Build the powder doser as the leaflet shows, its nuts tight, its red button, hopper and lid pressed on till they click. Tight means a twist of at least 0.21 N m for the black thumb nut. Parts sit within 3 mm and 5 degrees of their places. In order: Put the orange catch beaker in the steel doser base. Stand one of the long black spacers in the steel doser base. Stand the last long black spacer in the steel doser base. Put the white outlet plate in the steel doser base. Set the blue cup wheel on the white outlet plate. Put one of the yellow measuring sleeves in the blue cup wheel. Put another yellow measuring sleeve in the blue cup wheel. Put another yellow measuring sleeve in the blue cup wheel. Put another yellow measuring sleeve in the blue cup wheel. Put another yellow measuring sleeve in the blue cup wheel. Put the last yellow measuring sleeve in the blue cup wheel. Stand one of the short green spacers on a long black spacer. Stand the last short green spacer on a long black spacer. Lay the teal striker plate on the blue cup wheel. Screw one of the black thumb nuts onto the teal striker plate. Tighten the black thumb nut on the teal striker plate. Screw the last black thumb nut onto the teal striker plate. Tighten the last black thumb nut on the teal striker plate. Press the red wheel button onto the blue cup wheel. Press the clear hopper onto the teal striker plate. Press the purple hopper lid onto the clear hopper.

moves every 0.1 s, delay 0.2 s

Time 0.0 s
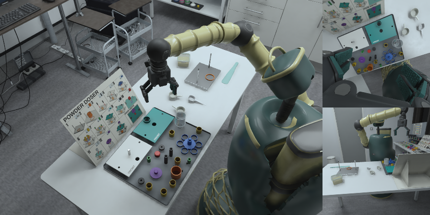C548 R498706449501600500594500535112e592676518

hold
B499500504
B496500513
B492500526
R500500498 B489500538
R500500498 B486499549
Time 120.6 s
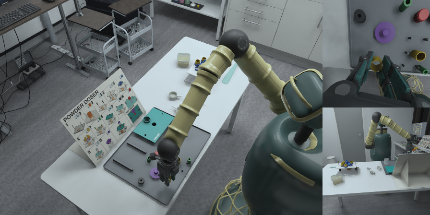C548 R508776394500600500571500570025e576654475

R519488549501503499500e530489536
R519489548500503499500e531491536
R518489548500503499500e533493535
R518488548501503499500e534495534
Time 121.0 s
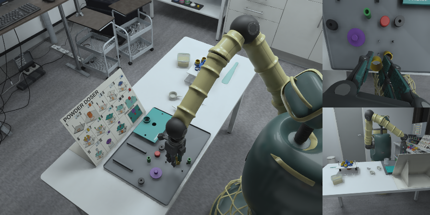C548 R516771416500600500574500567025e590649492

R519489548501504500500e535497534
R519489548501503500500e537497533
R518488549501503499500e538499532
R518489548501503499500e538501531
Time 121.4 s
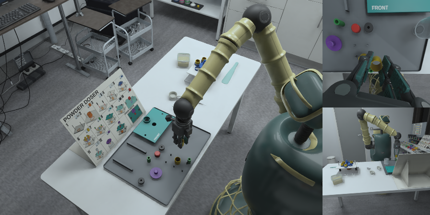C548 R525766437499600500577501563025e606648508

R518490548501503499500e539503530
R518491549501503500500e540504529
R519492549501503500500e540506528
R519493549501504499500e540508526
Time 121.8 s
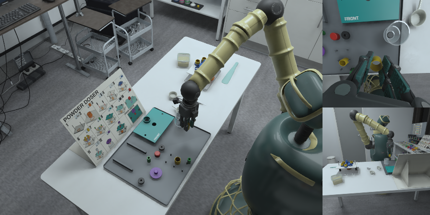C548 R533761459500600500580500560025e624649522

R518495549501504499500e539510524
R518496549501503499500e539511523
R518497550501503500500e539512522
R519498550501503500500e538514521
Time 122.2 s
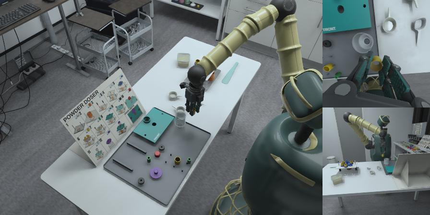C548 R541759481500600500583500556025e642654534

R519498550501503499500e537515519
R518497550501503499500e536516517
R518497550501503500500e536518516
R519498549501503500500e535518515
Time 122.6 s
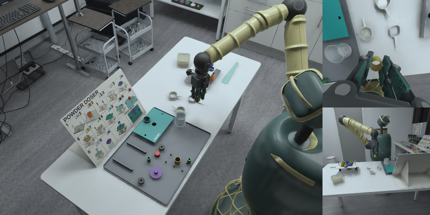C548 R550758503500600500586500552025e659662544

R519498550501503499500e533519513
R518497550501504499500e531519511
R518497550501504500500e530519510
R518498550501503500500e528519509
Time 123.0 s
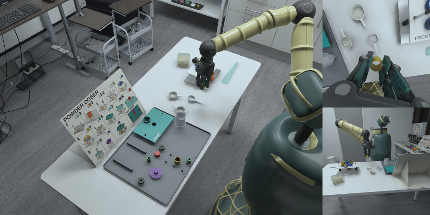C548 R559757525500600499588501548025e675671550

R519498550501503499500e526519508
R518498550501503499500e524519507
R518497550502503499500e522518506
R518497548502503499500e520527511
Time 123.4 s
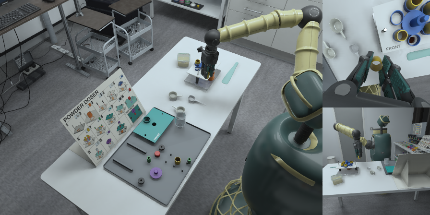C548 R567756546500600499590501543025e688681554

R517497545501503500500e518532513
R513499536501503500500e512524509
R509499523501502499500e507517506
R504499511e502510504
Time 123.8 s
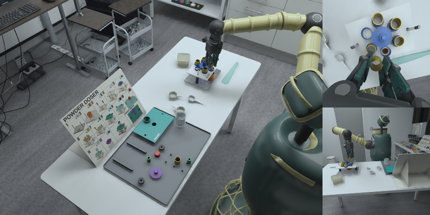C548 R575755567499600499592501539025e696693559

hold
hold
hold
R500508499
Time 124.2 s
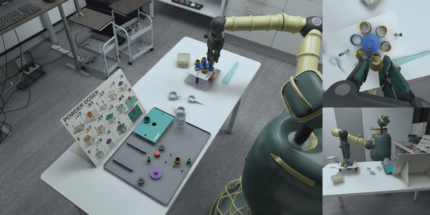C548 R577755571500600500592500539025e697695560

R500516498
R500519498
R500517498
R500513498
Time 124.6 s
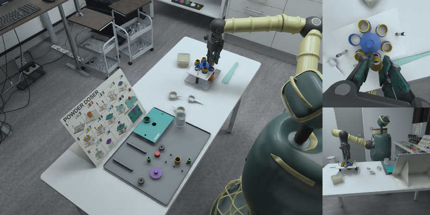C548 R577760571500600501592499538025e697697560

R499508499
R500507499
R500507499
R500504500
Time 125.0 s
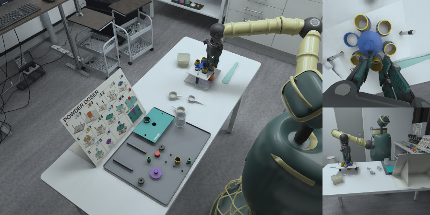C548 R577765570500600500592500538025e697698561

R500501500
Re501504502
hold
R500500499
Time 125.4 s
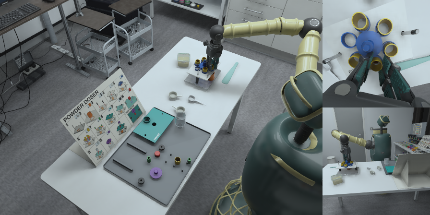C548 R577767570500600500592500538025e697699561

hold
hold
R500500500500500500510
R500500500500500500506
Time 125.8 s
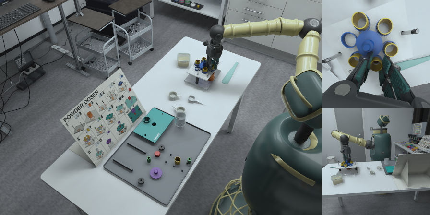C548 R577767570500600500592500538025e697699562

hold
hold
R499494499
R500486499
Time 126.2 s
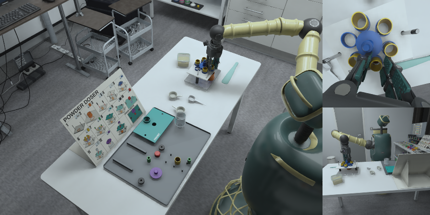C548 R577767570500600500592500538032e697699562

R500476498
R499468496500499500500
R495470489e496487495
R492480478500499500500e492488496
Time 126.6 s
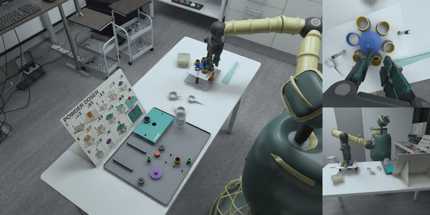C548 R577758570500600500592500539032e697695560

R488491468500498500503e488486496
R484498460500498500500e484483496
R482503455500498500500e480481495
R482506451499497500500e477481495
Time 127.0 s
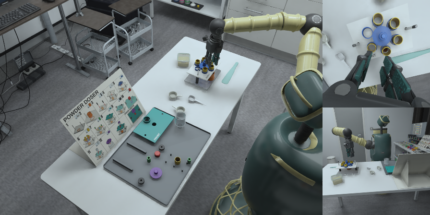C548 R572752557500600501591500541035e692689558

R482506450499497500500e475480494
R481505450499498500500e472479493
R480505449500498500500e470480492
R481506450499498500500e469480491
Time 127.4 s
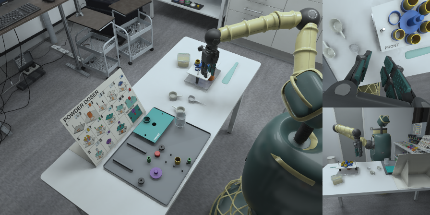C548 R564755535501600501590499544035e681679555

R481506450499498501500e468480490
R481505450499497501500e466480488
R481505450e463480486
R481505450499498500500e462481485
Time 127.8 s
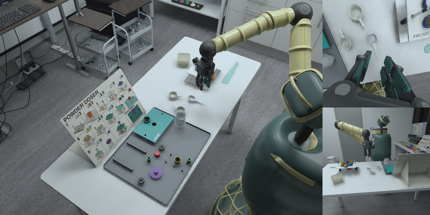C548 R555757513501600501588499548035e665669550

R481506449499497501500e461483484
R481506450499497501500e460484482
R481505450499498500500e459485480
R480506450499498500500e458487478
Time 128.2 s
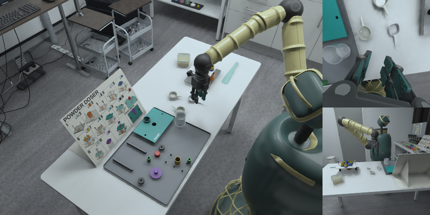C548 R547760491501600501586499551035e647661542

R480508450499498501500e458488477
R481509451499498501500e458489476
R481510451499497500500e457492474
R481511451499497500500e457494472
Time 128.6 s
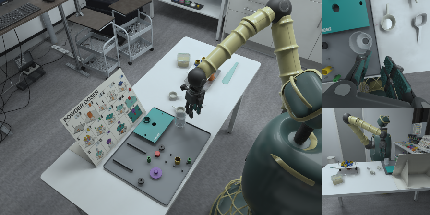C548 R538763469501600501584499554035e628654531

R481513451499498501500e457496471
R481515452499498501500e457498470
R481517452499497501500e458501469
R482518452e459503468
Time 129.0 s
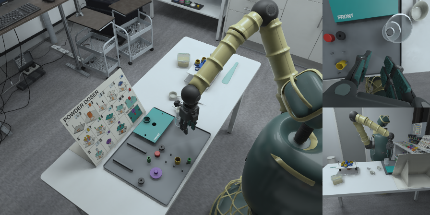C548 R530769448501600501582499557035e608652517

R482517453499498501500e461504467
R482516455499497500500e463505467
R485514462e469506471
R489510472e479505480
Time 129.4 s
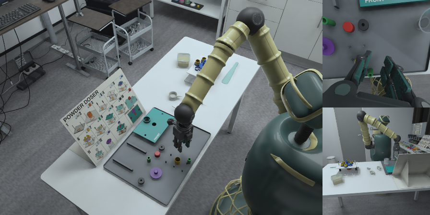C548 R522776427501600501580499560035e590654501

R493506484499499501500e488503489
R497502494e495501496
Re500500501
hold
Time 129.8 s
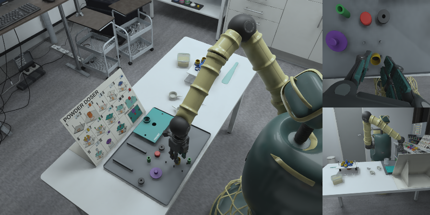C548 R519780419501600500579499561035e584655495

R500500500
R500504500
R500510500
R500514500e493505497
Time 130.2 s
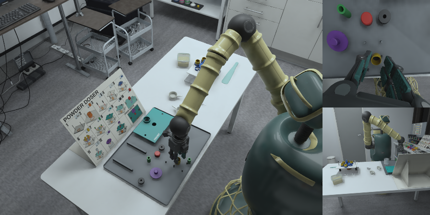C548 R519780419500600500579500561035e584655495

R500514500e493505497
R500510500e495503498
Re497501499
hold
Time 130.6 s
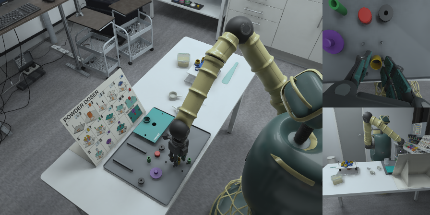C548 R519786419500600500579500561035e581657494

hold
R500500499500500500484
hold
hold
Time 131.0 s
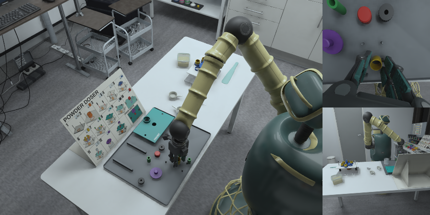C548 R519786419500600500579500561032e581657494

hold
R500495500
R501486500e508496503
R501477503500499500490e513495509
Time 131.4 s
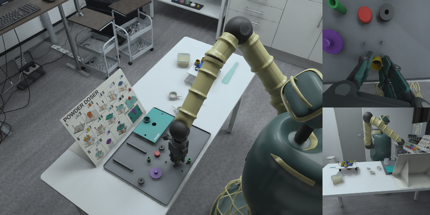C548 R519785419500600500579500561025e581656494

R502472509500497500500e517494515
R504474519500496500500e521495522
R507479530501495500500e524499529
R510482540501494500500e528502536
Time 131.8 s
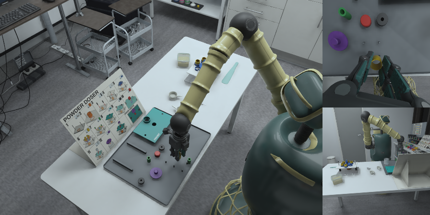C548 R520774423500600500577500564025e589654500

R511482546500493499500e533503539
R511481549500493499500e536505540
R512481550501492500500e538507539
R512483551501492500500e538508537
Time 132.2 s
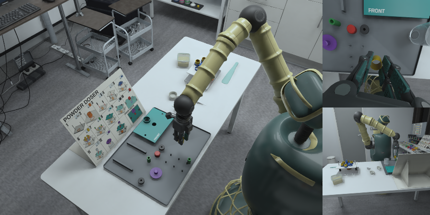C548 R525766443500600499570500571025e604656518

R512485551501493499500e538510535
R512487552501493499500e537513533
R512489553501493500500e538514531
R512491553501493500500e537515529
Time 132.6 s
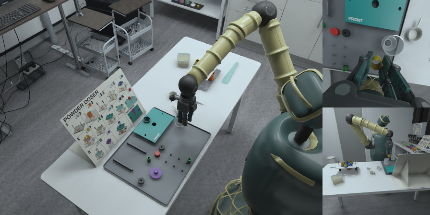C548 R530759465500600499561500579025e621661534

R512493553501492500500e536517527
R512494553501492500500e535519525
R512494553501493499500e534519523
R512495553501493499500e533519520
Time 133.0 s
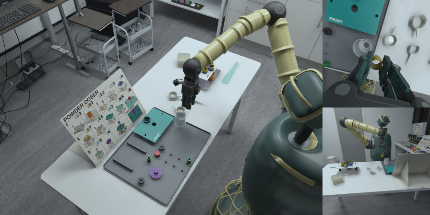C548 R536756489499600499551501586025e638669547

R512495553501492500500e532520518
R512495554501492500500e531520517
R512495554501493500500e529519514
R512496553501493499500e527519512
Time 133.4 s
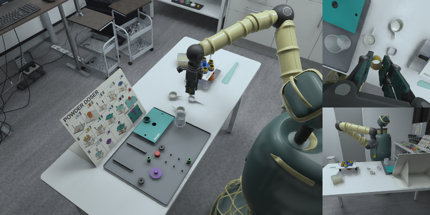C548 R541753513500600499541501591025e653678556

R512495553502493499500e525519511
R512495554501493500500e523518510
R511495554501492500500e522517509
R511496553501492500500e519516507
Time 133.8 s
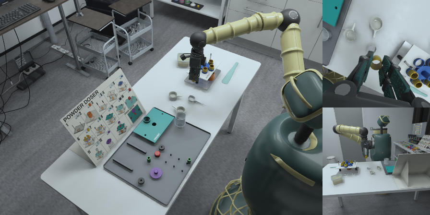C548 R547751536500600499531501595025e665687561

R511497551501493500500e516515506
R511501548501494500500e514515506
R510510544502494499500e511515506
R507516536502494499500
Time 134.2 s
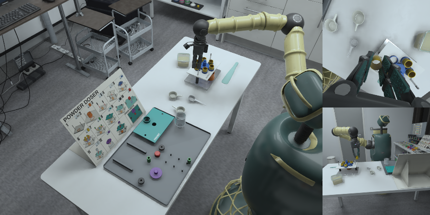C548 R552750559500600499520501598025e673695565

R505516525501496500500
R503511514501498500500
R501504505501499500500
hold
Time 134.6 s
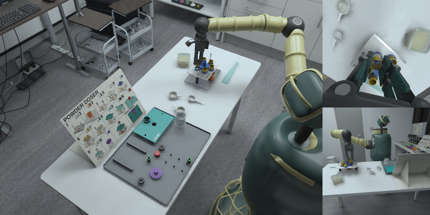C548 R555757571500600500514500599025e676700566

hold
hold
hold
hold
R499499499
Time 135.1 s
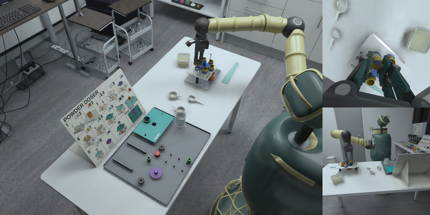C548 R555757571500600500513500599025e676700566

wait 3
R501506499
R502513499
R501514499
R501512499
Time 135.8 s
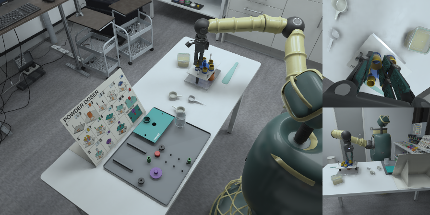C548 R556760571500600501513499599025e676700567

R500509499
R500507499
R500507499
R500507499
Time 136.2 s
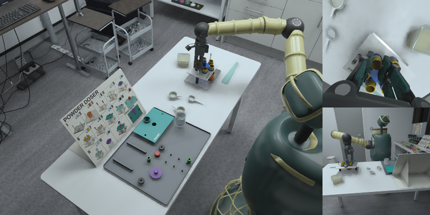C548 R556765571500600500513500599025e676702567

hold
hold
hold
R500500500500500500510
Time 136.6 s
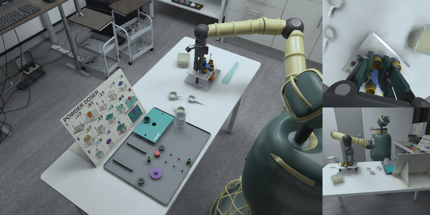C548 R556766571500600500513500599025e676702567

R500500500500500500506
hold
hold
R500495499
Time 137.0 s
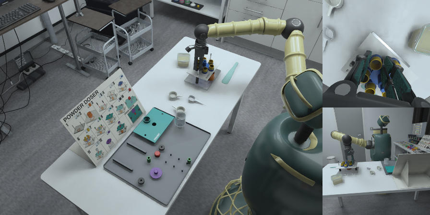C548 R556766571500600500513500599031e676702567

R500486499e501500500
R500476498500499500500
R499469495
R498471486500498500500
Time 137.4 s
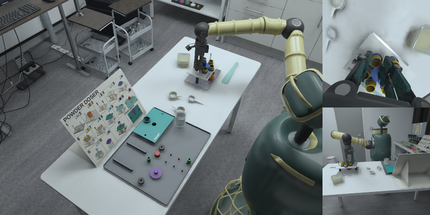C548 R556761571500600500513500599031e676701567

R496482475500497500500
R495495464500496499493e493493498
R493502455500495500500
R492506450500495500500
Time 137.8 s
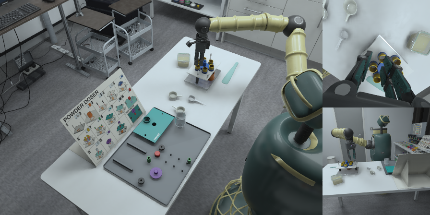C548 R554753560500600500508500600030e675696565

R492506447500495500500e485489496
R492506446499495500500e483490496
R492506447499495500500e481488495
R492505447499495500500e478487494
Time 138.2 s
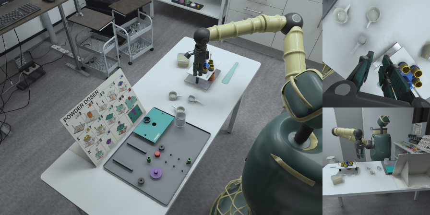C548 R551755538500600501501499600024e668692563

R492505445499495500500e476486493
R492506445499495500500e473485492
R492506446499495500500e471484491
R491505446499495500500e469484489
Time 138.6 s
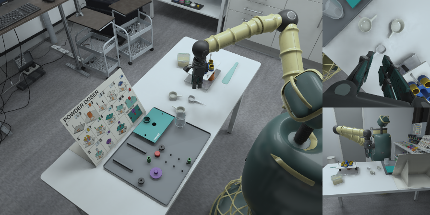C548 R547758514501600501493499600024e657685560

R492505446499495500500e468485487
R492505446499495500500e466485485
R491506446499495501500e464485484
R492507446499495501500e462485481
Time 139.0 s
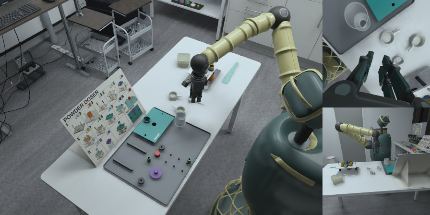C548 R544760490501600501486499599024e643677554

R492508447499495500500e461486480
R492509447499494500500e459488478
R492512447499494500500e458490476
R492514447499495500500e457492474
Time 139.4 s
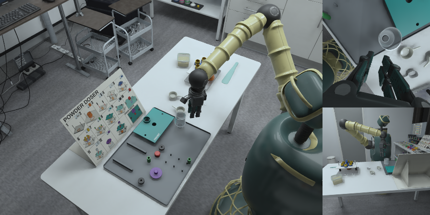C548 R540764467500600501477499597024e625670544

R491515447499495500500e456494472
R491516448499495501500e456495471
R492517448499495501500e457497469
R493518450499495500500e458499467
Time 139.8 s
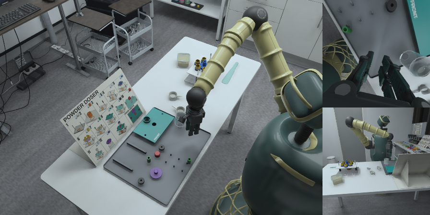C548 R537770444500600501470499595024e605667531

R492518452499495500500e460501466
R493514458499496500500e466502470
R495510469499497501500e476502478
R497506482
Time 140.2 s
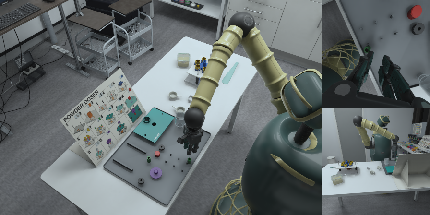C548 R534777423501600501463499593024e588666516

R499503493499499500500
hold
hold
hold
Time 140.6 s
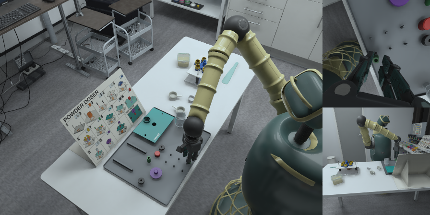C548 R533779419501600500462500592024e584667513

hold
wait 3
R501508499
R501517499
R500519499
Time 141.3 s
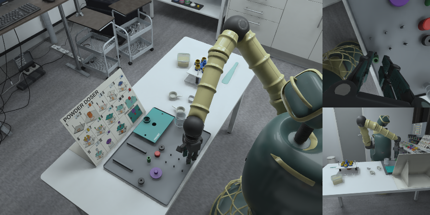C548 R533781419500600500462500592024e583667513

R499515500e492507499
R500508500
R500503500
hold
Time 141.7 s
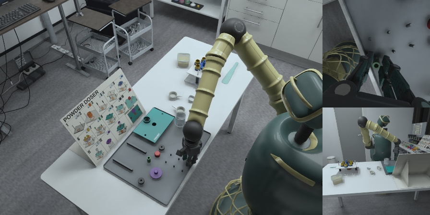C548 R533787418501600500462500592024e580669512

R500500500500500500484
hold
hold
hold
